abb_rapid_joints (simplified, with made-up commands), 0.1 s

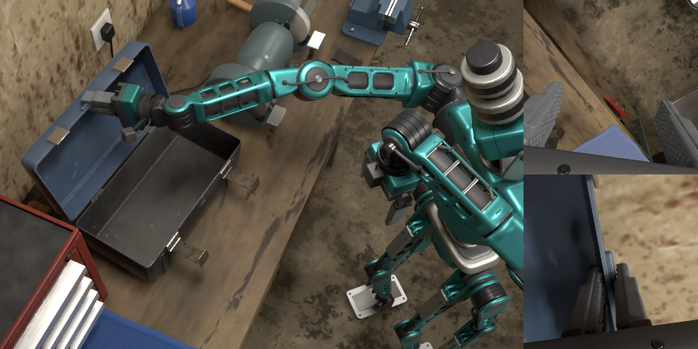R joints 102 19 -127 24 -131 38 -7, 796 -445 326, 79 -59 -18, 12 -15 98, 15. L joints 146 13 -102 81 143 -101 67, 345 20 424, 0 0 -100, 0 100 0, 94. Torso joints 246. Camera 811 480 1531, -21 -45 -87, -93 36 4
T_ROB_R: MoveAbsJ [102.2,19.2,-127.1,24.3,-131.1,37.7,-7.2], v10, fine, tool0;
T_ROB_R: g_MoveTo 14.5;
T_ROB_L: MoveAbsJ [145.6,13.4,-102.1,80.9,142.7,-101.3,66.9], v10, fine, tool0;
T_ROB_L: g_MoveTo 94.0;
Set_torso [245.9];

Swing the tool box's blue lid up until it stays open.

T_ROB_R: MoveAbsJ [101.6,18.7,-128.3,23.8,-133.5,37.3,-4.5], v50, fine, tool0;
T_ROB_R: g_MoveTo 32.0;
T_ROB_L: MoveAbsJ [145.6,13.5,-102.0,81.0,142.8,-101.3,66.9], v10, fine, tool0;
